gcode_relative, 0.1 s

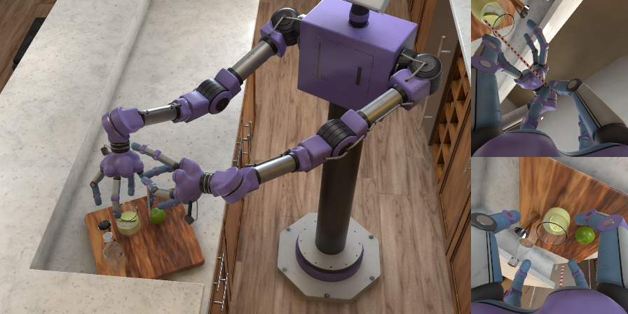R 846 -373 160, 36 20 -91, -50 87 0, 144, tips 0 -85 179, 78 0 179, 0 78 179, -78 0 179. L 827 -254 333, 28 -94 -19, 96 28 3, 1, tips 0 11 179, 122 0 174, 0 -10 179, -122 0 174. Camera 1589 645 1605, -55 -42 -72, -57 82 -4

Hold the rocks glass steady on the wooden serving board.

T1 G91 G1 X1.6 Y-0.4 Z-1.7 A0.0 B0.0 C0.0 S126.2
T1 M100 (thumb) 0.0 2.9 0.0
T1 M100 (index) -3.5 0.0 0.0
T1 M100 (middle) 0.0 -3.6 0.0
T1 M100 (ring) 4.5 0.0 0.0
T2 G91 G1 X0.0 Y0.0 Z0.0 A0.0 B0.0 C0.0 S0.0
